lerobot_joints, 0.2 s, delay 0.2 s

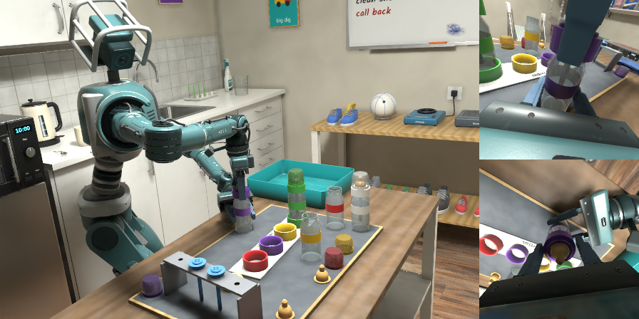R joints 90 80 -96 124 86 -85 54, 352 -334 940, 0 0 -100, 16 99 0, 62. L joints 50 -12 -94 61 -26 12 -103, 351 -339 860, -1 -98 -19, -100 0 1, 51. Torso joints 400. Base. Camera 51 -1553 1421, 23 93 -29, 96 -26 -8
{"right_j1.pos": 90.1, "right_j2.pos": 79.6, "right_j3.pos": -95.9, "right_j4.pos": 124.5, "right_j5.pos": 86.5, "right_j6.pos": -85.3, "right_j7.pos": 54.5, "right_grip.pos": 56, "left_j1.pos": 50.2, "left_j2.pos": -12.0, "left_j3.pos": -93.7, "left_j4.pos": 60.5, "left_j5.pos": -26.3, "left_j6.pos": 11.9, "left_j7.pos": -102.5, "left_grip.pos": 46, "t1.pos": 400.5, "forward.pos": 0.0, "left.pos": 0.0, "turn_left.pos": 0.0}

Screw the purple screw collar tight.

{"right_j1.pos": 89.6, "right_j2.pos": 79.6, "right_j3.pos": -96.0, "right_j4.pos": 124.7, "right_j5.pos": 85.6, "right_j6.pos": -84.8, "right_j7.pos": 3.2, "right_grip.pos": 56, "left_j1.pos": 49.6, "left_j2.pos": -12.2, "left_j3.pos": -93.4, "left_j4.pos": 59.9, "left_j5.pos": -26.5, "left_j6.pos": 12.4, "left_j7.pos": -103.0, "left_grip.pos": 42, "t1.pos": 403.5, "forward.pos": 0.0, "left.pos": 0.2, "turn_left.pos": 0.0}
